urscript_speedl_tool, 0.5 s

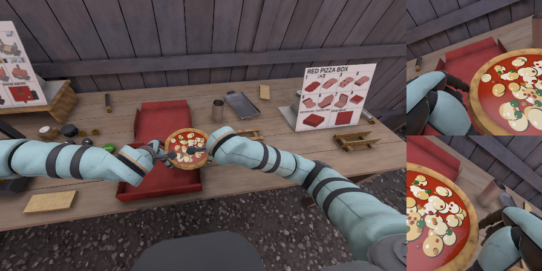R 35 453 301, -15 99 3, 17 0 99, 56, tips 12 -8 103, 12 85 104, 5 37 62. L -117 452 278, 37 91 18, 43 0 -90, 59, tips 12 9 103, 12 -90 103, 5 -37 63. Base. Head -8 44. Camera 550, 1 78 63, 100 -2 0

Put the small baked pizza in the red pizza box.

speedl(in_tool([0.117, -0.073, 0.036, 0.01, -0.12, -0.01]), a=5) # right
rq_move(125) # right
set_thumb([0.002, -0.001, 0.000]) # right
set_index([0.002, -0.003, 0.002]) # right
set_middle([0.000, 0.000, 0.000]) # right
speedl(in_tool([-0.136, -0.007, -0.041, 0.02, 0.03, 0.00]), a=5) # left
rq_move(114) # left
set_thumb([0.002, 0.001, 0.000]) # left
set_index([0.000, 0.002, 0.000]) # left
set_middle([0.000, 0.000, 0.000]) # left
set_base([0.000, 0.000, 0.000])
set_head([0.00, 0.00])
